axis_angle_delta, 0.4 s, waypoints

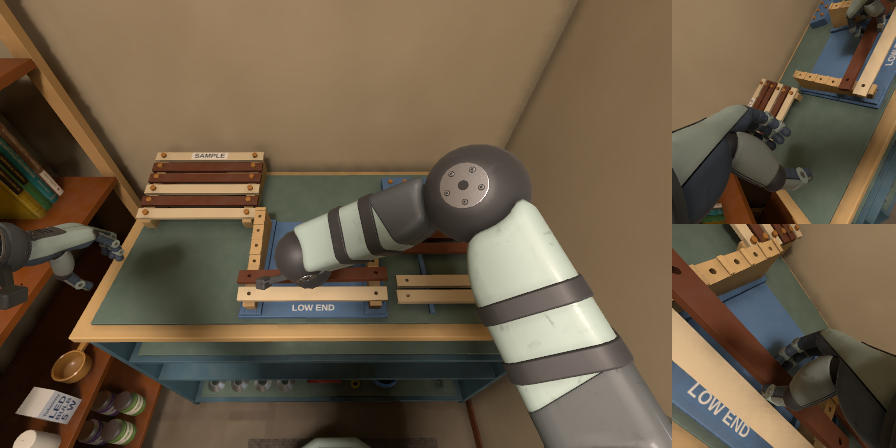R 486 54 99, -1 -2 -100, 100 1 -1, 25, tips 12 20 104, 20 58 106, 5 58 106, -9 36 47. L 396 380 257, 1 -1 -100, -94 34 -1, 45, tips 13 -11 104, 18 -68 105, 3 -68 106, -11 -68 102. Base. Head 0 49. Camera 132 3 671, 66 0 -75, 0 -100 0

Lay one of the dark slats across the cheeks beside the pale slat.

right position: 0.2 -0.1 -0.2; rotation: 0.74 -0.66 -0.08 0.3; gripper: 1.0; thumb: 0.2 1.4 -0.4; index: -0.1 -0.7 -0.2; middle: 0.0 -0.7 -0.3; ring: 0.0 0.0 0.0
left position: 0.0 0.0 0.0; gripper: 4.5; thumb: 0.0 0.0 0.0; index: 0.0 0.0 0.0; middle: 0.0 0.0 0.0; ring: 0.0 0.0 0.0
base: 0.0 0.0 0.0
head: -0.1 -0.1
